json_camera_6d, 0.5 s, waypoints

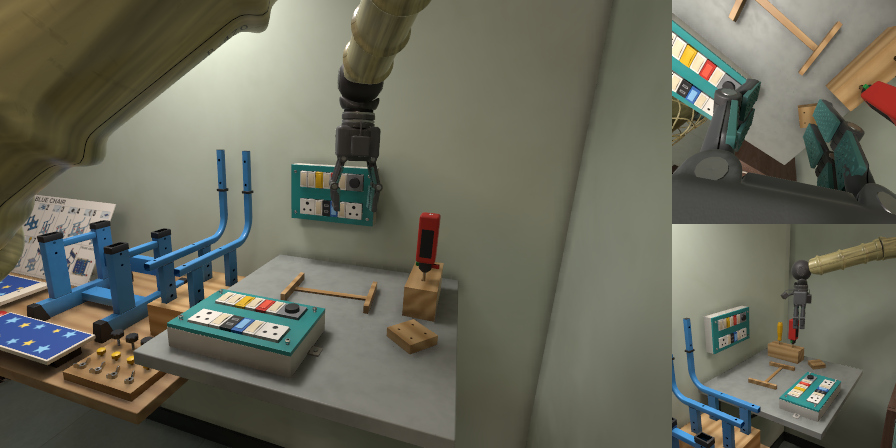R 37 -46 722, -4 97 25, 99 1 10, 60. Base. Camera 394, 3 -97 -25
{"arm": {"position": [0.037, -0.046, 0.722], "rotation": [-0.095, -0.251, 0.963, 0.995, 0.013, 0.101], "gripper": 0.060}, "base": [0.000, 0.000, 0.000]}

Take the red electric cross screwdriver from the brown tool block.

{"arm": {"position": [0.207, -0.052, 0.774], "rotation": [0.340, -0.229, 0.912, 0.940, 0.109, -0.324], "gripper": 0.060}, "base": [0.000, 0.000, 0.000]}
